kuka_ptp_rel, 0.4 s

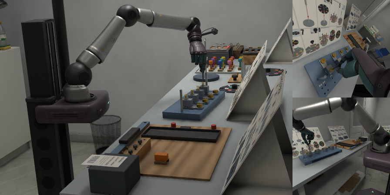R joints -45 49 -8 53 -31 95 115, 570 280 149, 2 -7 -100, 27 -96 7, 2, tips 15 35 124, 16 58 126, 7 45 63, -10 43 56, -22 42 51. Torso joints 577. Base. Camera 717 -1793 568, -19 95 -25, 98 18 -6

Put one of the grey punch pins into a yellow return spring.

PTP_REL {A1 -0.32, A2 -0.06, A3 -0.07, A4 2.08, A5 0.06, A6 -1.86, A7 1.50}
GRIP(0.0)
